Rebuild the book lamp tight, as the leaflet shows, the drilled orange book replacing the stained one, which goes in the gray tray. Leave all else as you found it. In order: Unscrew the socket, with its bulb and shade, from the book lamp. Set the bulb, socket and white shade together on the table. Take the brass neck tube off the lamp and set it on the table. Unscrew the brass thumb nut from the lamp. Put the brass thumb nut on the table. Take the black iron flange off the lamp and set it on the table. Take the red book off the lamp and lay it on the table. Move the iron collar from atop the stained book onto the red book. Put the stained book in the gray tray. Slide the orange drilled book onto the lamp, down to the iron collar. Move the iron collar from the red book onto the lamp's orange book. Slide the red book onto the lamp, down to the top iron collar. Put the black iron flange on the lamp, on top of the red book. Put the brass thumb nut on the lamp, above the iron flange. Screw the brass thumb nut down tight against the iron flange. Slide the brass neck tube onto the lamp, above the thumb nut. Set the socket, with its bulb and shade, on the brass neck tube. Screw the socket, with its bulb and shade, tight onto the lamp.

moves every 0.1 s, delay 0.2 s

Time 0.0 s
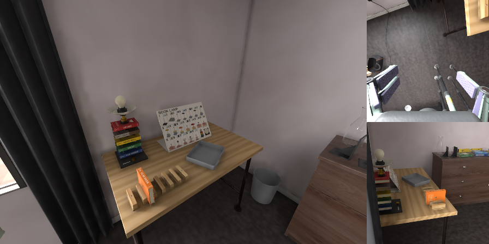C524 R391582283500600500594500533120e416556204 E481524

hold
R500497500
R500490500e500491500
R500481500e500482500
R500475500e500476500
R500476500e500476500
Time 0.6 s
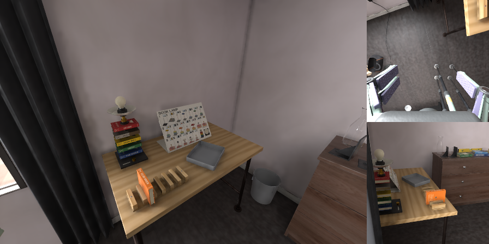C524 R391581283500600500594500533120e416556204 E481524

R500479500e500477500
R500486500e500483499
hold
R500499500
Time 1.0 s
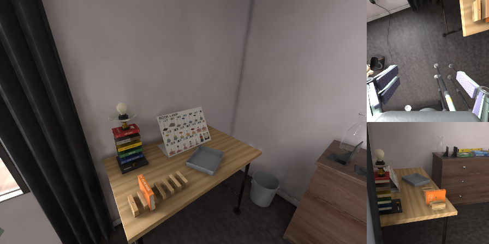C524 R391582283500600500594500533120e416557204 E481524

hold
hold
hold
B501499501
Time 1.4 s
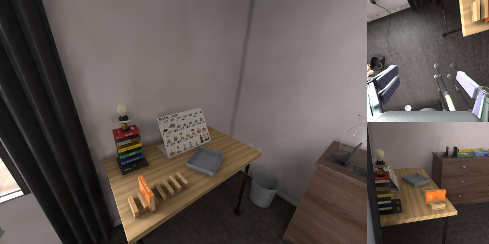C524 R391582283500600500594500533120e416556204 E481524

B506496503
B514491506
B523485511
B531480515
B539476519
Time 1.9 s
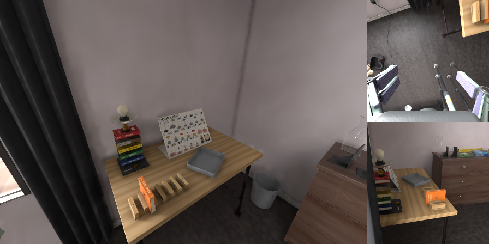C524 R391582283500600500594500533120e416556204 E481524

B545472521
B551468524
B555465526
B559463528
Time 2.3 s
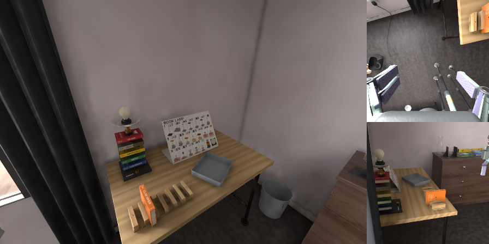C524 R391582283500600500594500533120e416556204 E481524

B561462529
B562462530
B560463529
B558464528
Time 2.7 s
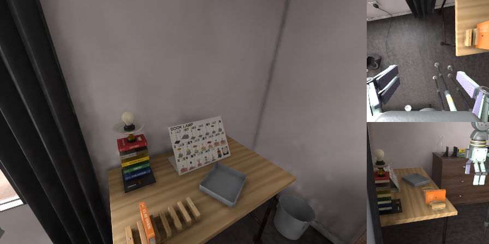C524 R391582283500600500594500533120e416556206 E481524

B556465527
B551469524
B545472522
B540475519
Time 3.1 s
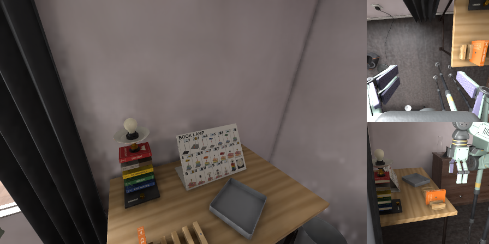C524 R391582283500600500594500533120e416556205 E481524

B532480515
B524485511
B516490508
B507495504
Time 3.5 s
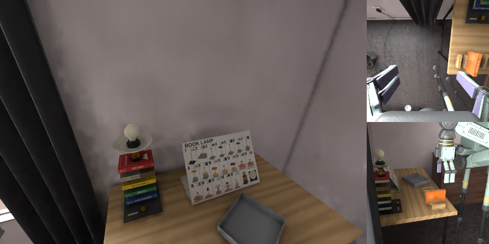C524 R391582283500600500594500533120e415556204 E481524

hold
hold
hold
hold
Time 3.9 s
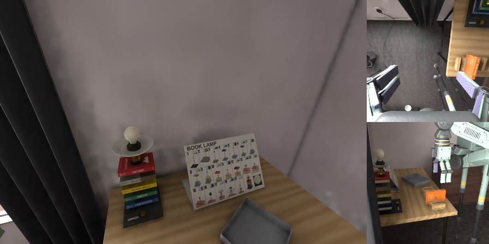C524 R391582283500600500594500533120e416556204 E481524

hold
hold
E500506
E500526
E499554
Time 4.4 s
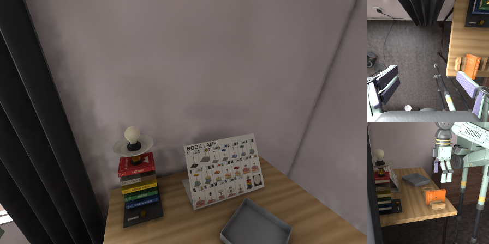C524 R391582283500600500594500533120e416556204 E481524

E499574
E499574
E499553
hold
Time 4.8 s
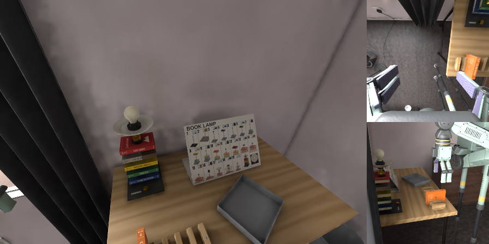C536 R391577284500600500594500534120e416551204 E481536

hold
hold
hold
hold
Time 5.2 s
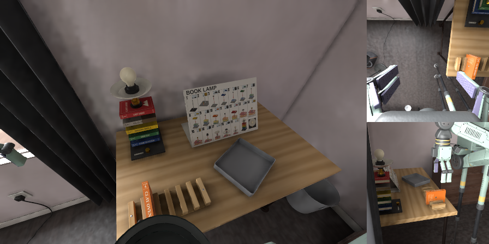C544 R390574284500600500594500534120e416548205 E481544

hold
R503497506500506500500e502492503
R508494513500514500500e503485508
R515490524500525500500e497488518
R520487533500536500500e490494529
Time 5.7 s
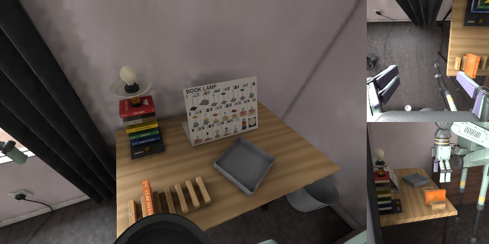C544 R391573286500600500596500529120e416547206 E480544

R524485541500544500500e485499539
R526484544500546500500e485500544
R526483544500547500500e488499547
R527483545500548500500e493493547
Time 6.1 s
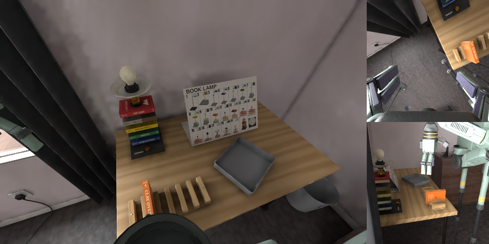C544 R400568300500600500597500476120e413543217 E480544

R527483545501548500500e497492547
R527483544501548500500e501490546
R527483545500549500500e506486547
R527483546500548500500e511483546
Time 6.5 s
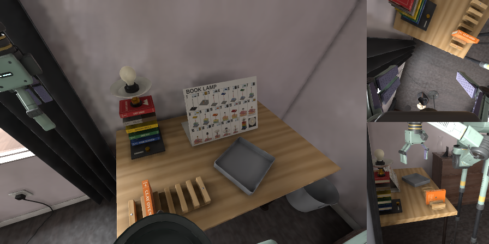C544 R411560319500600500560500420120e409541236 E480544

R528484546501548500500e514484545
R527486545501548500500e516487544
R527490545501548500500e517489545
R527494547501548500500e519492545
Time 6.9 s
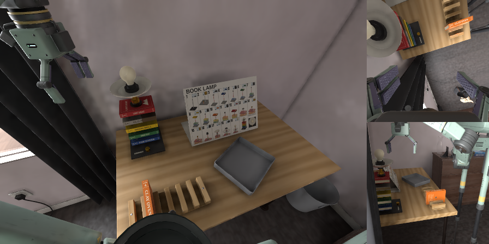C544 R423553340500600499485499401120e415534261 E480544

R527498547501548500500e520496545
R528499547501548500500e523498545
R527500545501546501500e525499542
R524501541501541501500e526499538
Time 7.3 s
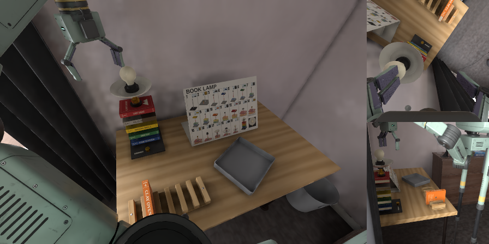C544 R435551359501600499426500433120e423532281 E480544

R518501531501531500500e520500528
R511501521501521500500e514500517
R504501510501510500500
hold
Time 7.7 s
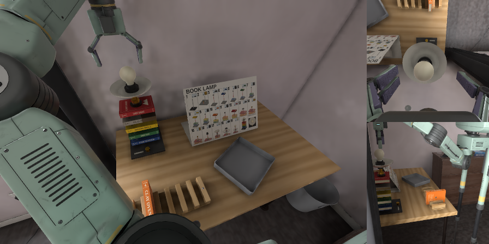C544 R442551373500600499403500474120e432531294 E480544

hold
hold
hold
R500504502501500500489
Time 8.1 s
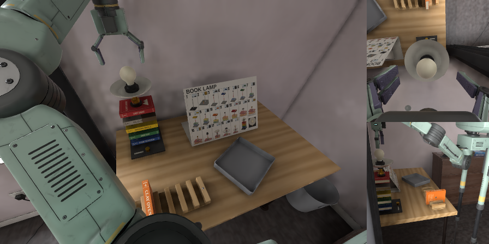C544 R443551373500600500403500477120e433531294 E480544

R501508503501500500477
R501511503
R501511503500500500469
R501512502
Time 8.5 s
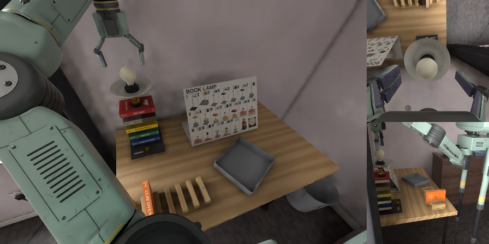C544 R443553374500600500403500477112e432532294 E480544

R501513501500500500473
R500513500
R500512500500500500484e496503497
R500512500e496502497
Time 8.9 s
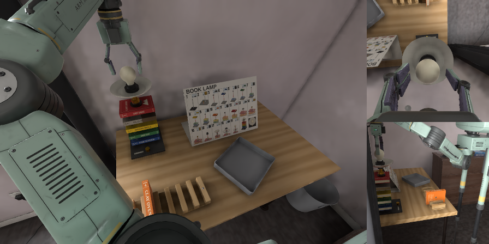C544 R443559375500600500403500477077e430535294 E480544

R500512500
hold
R500503500
hold
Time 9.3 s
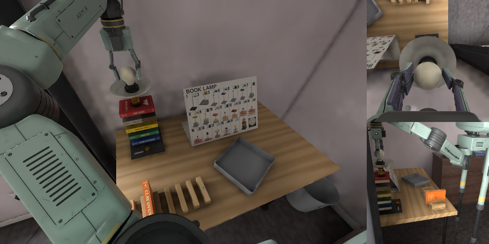C544 R443563375500600500403500477066e428536293 E480544

R500500500500500500483
hold
hold
hold
hold
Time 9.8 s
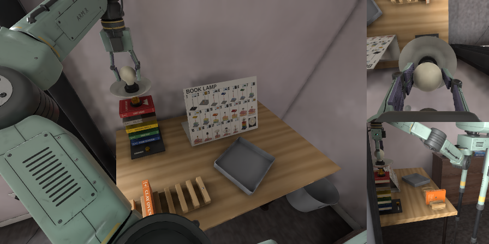C544 R443564375500600500403500477059e428537293 E480544

hold
hold
hold
R500500500500477500500
R500500500500454500500e503492496
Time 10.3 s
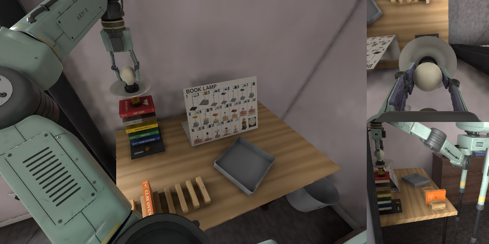C544 R443563375500600500403500477055e428537293 E480544

R500500500500444500500
R499500500500443500500
R499500500500444500500
R499500500500443500500
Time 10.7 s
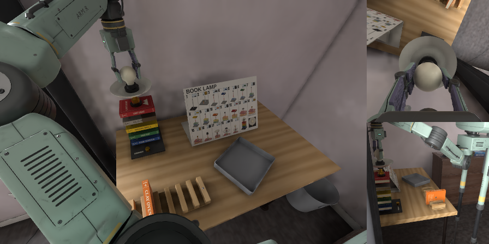C544 R443563375500600500427500431055e429534292 E480544

R500500500500443500500e499503502
R500500500500442500500
R500500500500443500500
R500500500500442500500e500500501
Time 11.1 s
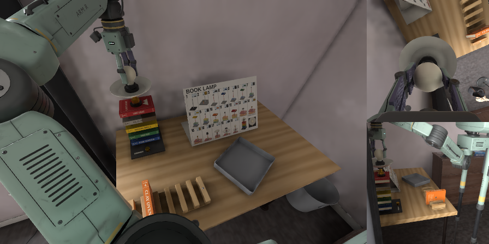C544 R443563375500600500509500400055e429534292 E480544

R500500500499443500500
R500500499499443500500e499503502
R500500499500443500500
R500500499500442500500
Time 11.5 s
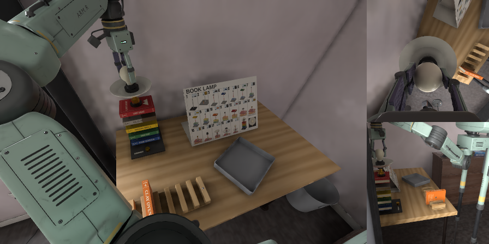C544 R444563375500600500579500439055e429534292 E480544

R500500499500443500500e500500500
R500500500500443500500
R500500500500444500500e499502500
R500500499500443500500
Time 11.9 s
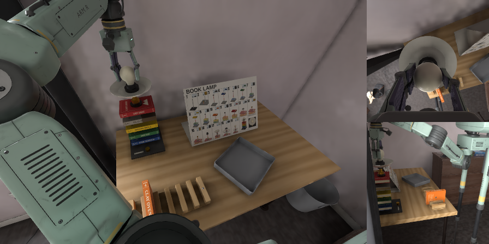C544 R443563375500600500600500507055e429534292 E480544

R500500500500443500500e500501501
R500500500500443500500
R500500500500442500500
R500500500500443500500e499501498
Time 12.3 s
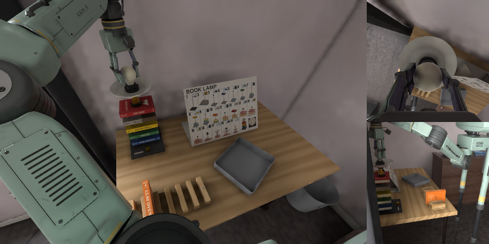C544 R443563375500600500555500583055e429534292 E480544

R500500500500442500500
R500500500500443500500e498503500
R500500500500443500500
R500500500500446500500
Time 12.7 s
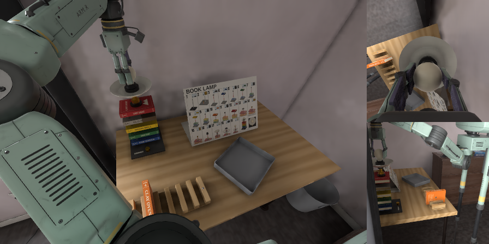C544 R443563375500600500486500599055e429534292 E480544

R500500500501465500500
R500500500500486500500
R500500500500498500500
hold
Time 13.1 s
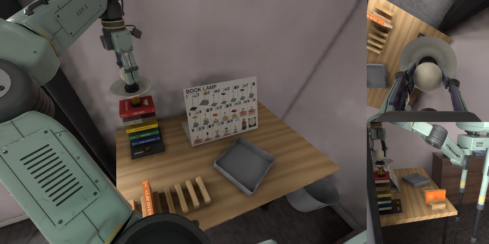C544 R443563375500600500426500567055e429533291 E480544

R500500500500501500513
R500500500500502500500
R500500500500506500500
R500500500500525500500
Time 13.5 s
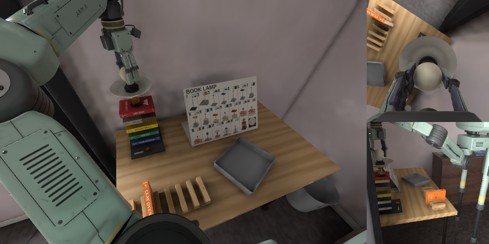C544 R443563375500600500425500566056e429533291 E480544

R500500500500545500500
R500501501500555500500e497510505
R500501501500558500500
R501500500500557500500
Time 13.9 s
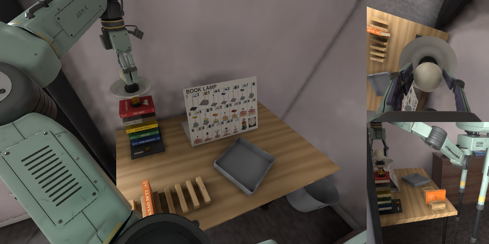C544 R443563375500600500460500592068e428536293 E480544

R500500500500558500500e498508504
R500501500500558500500
R500500500500557500500
R500500500500558500500e498508504
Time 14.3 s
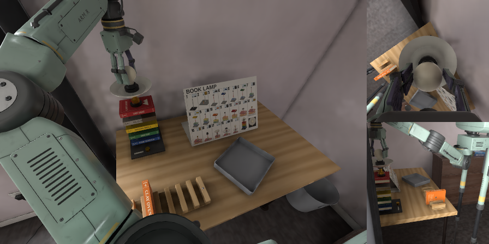C544 R443563375500600500532500595068e427539294 E480544

R500500500500557500500
R501500499500557500500e500502501
R500501500500558500500e500501499
R500500500500559500500e501498499
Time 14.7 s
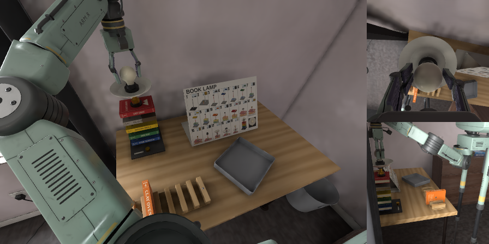C544 R443563375500600500595500533068e426543296 E480544

R500500500500557500500e500499500
R500500500500557500500e500500500
R500500500500558500500e500500500
R500500500500559500500e500501499
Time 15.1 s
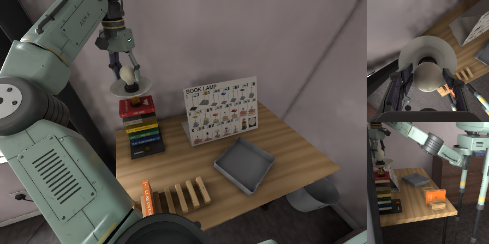C544 R443564375500600500588500452068e427543296 E480544

R500500500500559500500e500500499
R500500500500557500500e500500499
R500500500500557500500e500500499
R500500500501558500500e499500499
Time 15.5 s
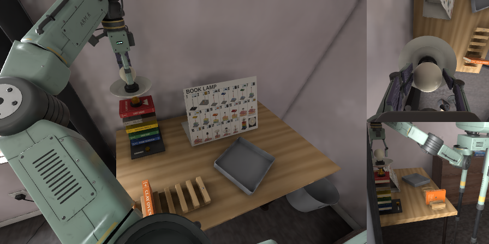C544 R443563375500600499532499405068e427543296 E480544

R499500500501558500500e498501498
R499500500500558500500e499501500
R500500500500557500495e500500501
R500500500500558500500e500500500
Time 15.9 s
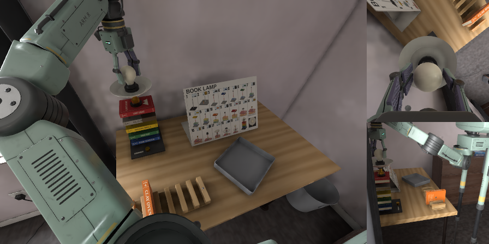C544 R443563375500600500452500412068e426543296 E480544

R500500500500555500483e500500500
R500500500500534500500
R500500500500507500500
R500500500500477500500
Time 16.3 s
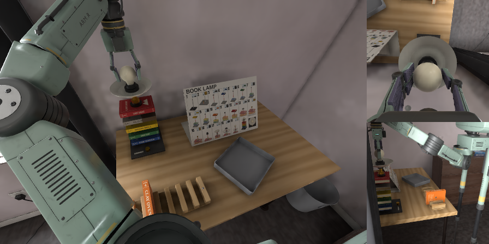C544 R443563375500600500404500473060e426543296 E480544

R500500500500455500500e502493496
R500500500500444500500
R499500500500442500500e502490495
R499500500500442500500
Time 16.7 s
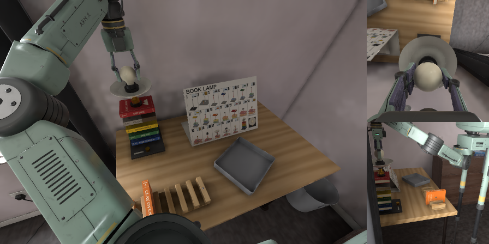C544 R443563375500600500411500454055e427542296 E480544

R500500500500443500500e502490495
R500500500500443500500
R500500500500442500500e504489495
R500500500500443500500
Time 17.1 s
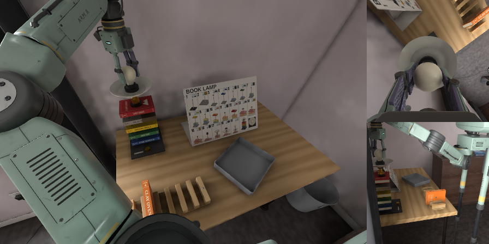C544 R443563375500600500485500401055e428537293 E480544

R500500500499443501500e505490494
R500500500499443500500
R500500499500442500500e500499501
R500500499500443500500
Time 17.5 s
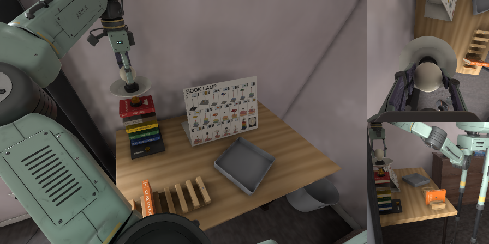C544 R443563375500600500554500416055e429534292 E480544

R500500500500442500500e499503502
R500500500500443500500
R500500500500443500500
R500500500500442500500e500500500
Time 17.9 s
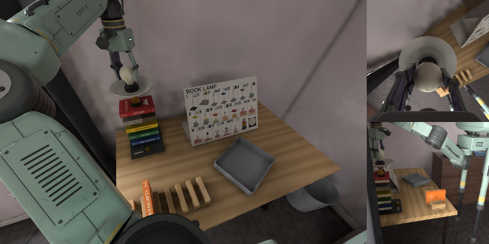C544 R443563375500600500599500484055e429534292 E480544

R500500500500442500500
R500500500500442500500e499502500
R500500500500443500500
R500500500500443500500e499501500
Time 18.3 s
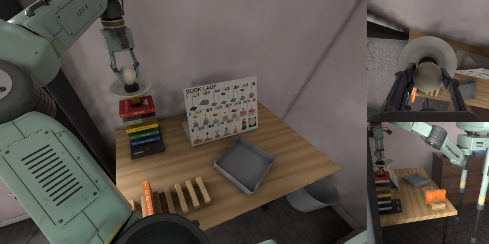C544 R443563375500600500579500562055e429534292 E480544

R500500500500441500500
R500500500500443500500
R500500500500443500500e499503500
R500500500500443500500
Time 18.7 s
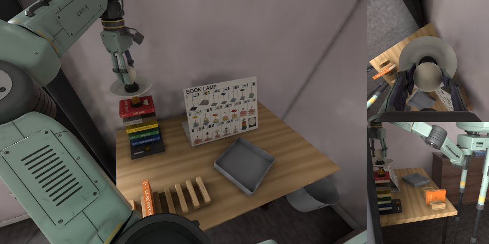C544 R443563375500600500508500600055e429534292 E480544

R500500500500446500500
R500500500501465500500
R500500500500487500500
hold
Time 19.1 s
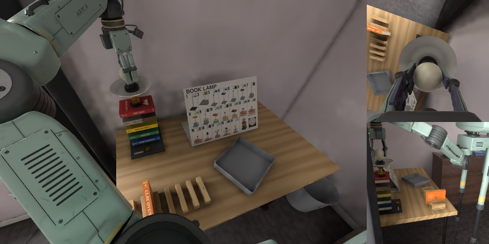C544 R443563375500600500433500574055e429533292 E480544

hold
R500500500500501500513
R500500500500506500500
R500500500500525500500e499503501
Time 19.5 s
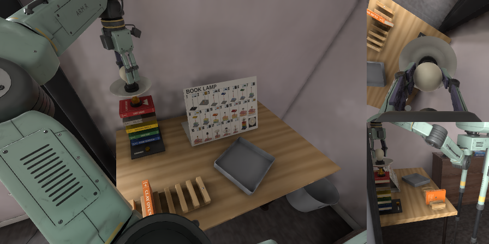C544 R443563375500600500425500566055e429533291 E480544

R500500500500546500500
R500500500500557500500e496509504
R500501501500558500500
R500500500500557500500e497509505
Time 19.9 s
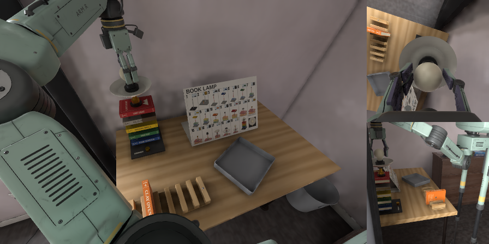C544 R443563375500600500451500587068e429534292 E480544

R501501500500558500500
R500500500500557500500e498509504
R500501500500558500500
R500500500500558500500e499506504
